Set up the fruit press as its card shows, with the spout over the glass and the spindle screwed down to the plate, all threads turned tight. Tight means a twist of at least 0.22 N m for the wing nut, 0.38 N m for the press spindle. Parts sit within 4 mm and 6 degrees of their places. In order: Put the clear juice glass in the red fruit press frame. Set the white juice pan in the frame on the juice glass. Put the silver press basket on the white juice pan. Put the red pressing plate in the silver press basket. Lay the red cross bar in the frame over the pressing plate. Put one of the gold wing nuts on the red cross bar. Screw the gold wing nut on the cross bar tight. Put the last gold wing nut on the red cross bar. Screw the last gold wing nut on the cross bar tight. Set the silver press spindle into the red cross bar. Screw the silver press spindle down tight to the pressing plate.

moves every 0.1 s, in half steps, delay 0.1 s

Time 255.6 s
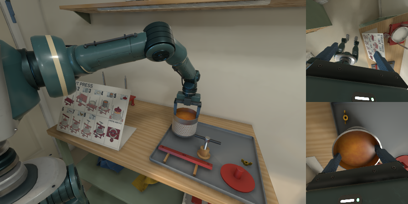C527 R545600408500600501595500468102e502508358 L341495411500600501581499559110e330465341

hold
hold
R477478506500498500500
R452466511500496500500
R428454518500492500500e485454481
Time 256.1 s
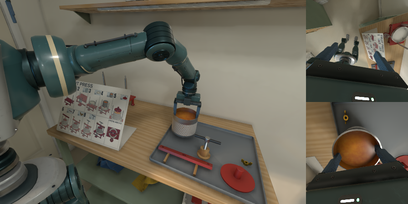C527 R542598409500600501595500469102e501505357 L342495411500600501581499559110e330465340

R415446521500490500500
R407442527502490499500
R407444530500490500500
R409444533500490500500
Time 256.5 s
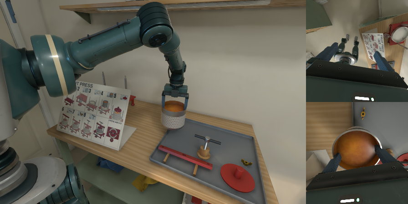C527 R524589414501600501597499476102e497494355 L341495411500600501581499559110e330465340

R410444535500490500500
R411442536500490500500
R409442538501488502500e484474508
R409444540501488502500e486480512
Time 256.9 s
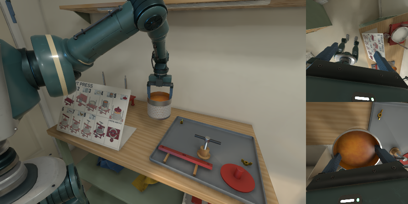C527 R505578422501600501599499483102e493486358 L341495411500600501581499559110e330465340

R410448542500490500500e489482522
R408466546500490500500
R405486548500488500500
R403498549501488502500
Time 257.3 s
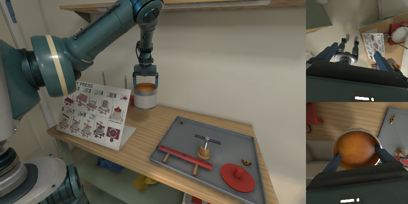C527 R486571431501600500600499492102e491484366 L341495411500600501581499559110e330465340

R404500551503488501500
R405500553503488501500
R405500553500488500500
R406502557500488500500
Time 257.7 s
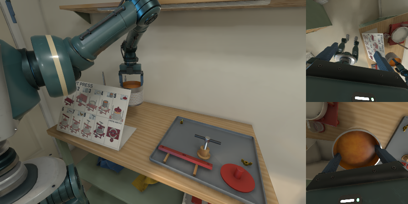C527 R465573442501600501600499500102e490486382 L341495411500600501581499559110e330465340

R408502560501488502500
R410500564501488502500
R416498565501488502500
R428498558501490502500
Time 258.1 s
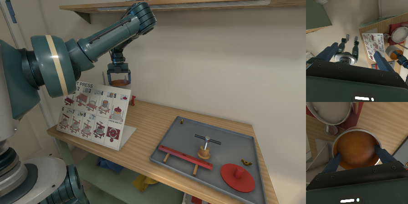C527 R446575455501600500600499509102e487497401 L341495411500600501581499559110e330465340

R444498553503490501500e482554558
R453496549503492501500e476540550
R460492551501494502500e462508548
R465492558501492502500e444466543
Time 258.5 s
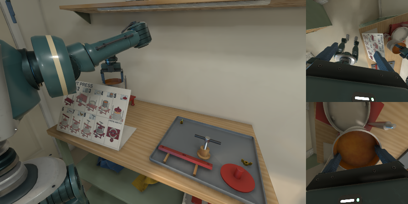C527 R435577466501600500599499515102e482506413 L341495411500600501581499559110e330465340

R463492564501490502500e425448546
R469494575503490501500e422462546
R483496589504490502500e425488549
R498496586503490501500
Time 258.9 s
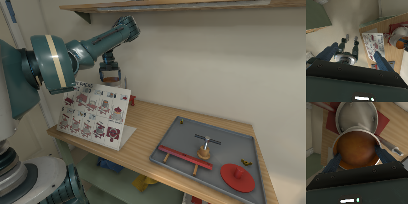C527 R428579481501600499598499522102e466500423 L341495411500600501581499559110e330465340

R507494568503492501500
R507488539503494501500
R503486515
hold
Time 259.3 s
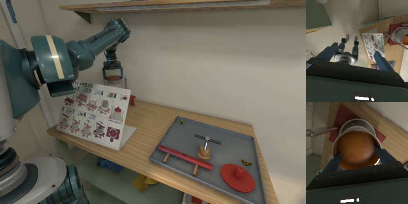C527 R429580493500600499596500527102e460502428 L341495411500600501581499559110e330465340

hold
R500488500
R500490500
R502504499500500500500
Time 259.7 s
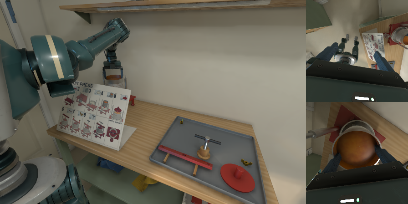C527 R429580493500600500596500527102e460502428 L341495411500600501581499559110e330465340

R502520499497500499500
R502530499
R500528500
R499520498
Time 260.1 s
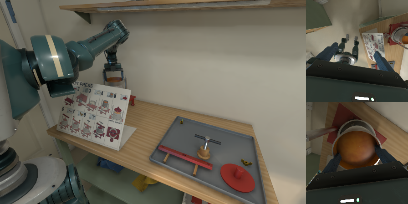C527 R430586493500600499596500527102e458504429 L341496411500600501581499559110e330465340

R499514498500500500490
R499506498500500500490
R502502496497500499482
R503504498
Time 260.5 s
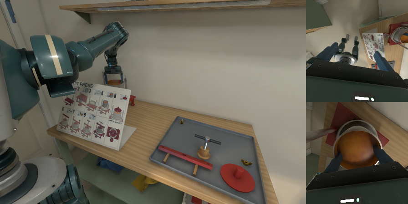C527 R429589493500600499596500527092e457505430 L341495410501600501581499559110e330465340

hold
hold
hold
hold
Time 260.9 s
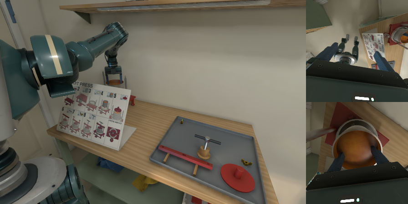C527 R429589493500600498596501527080e457505430 L341495411501600501581499559110e330465340

hold
R500482500
R500460500
R500436500
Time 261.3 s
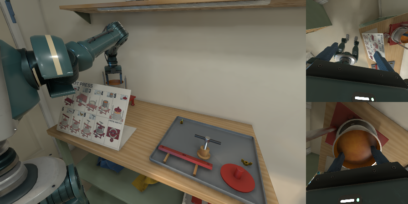C527 R429585493500600498596501527080e458504429 L341495411501600501581499559110e330465340

R500424500
R500418500
R500424500
R499440498
